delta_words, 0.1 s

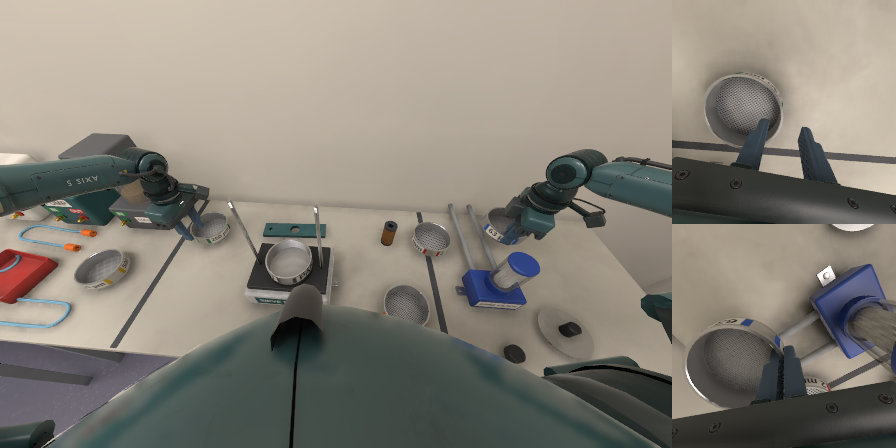R 428 452 334, 0 100 1, -44 1 -90, 4. L -390 479 383, 0 100 -1, -21 -1 -98, 36. Base. Head -7 50. Camera 557, 0 77 64, 100 0 0

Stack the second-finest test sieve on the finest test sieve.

R left 49 up 14 near 15 tipaway 0 close 3 B500500500 E500500
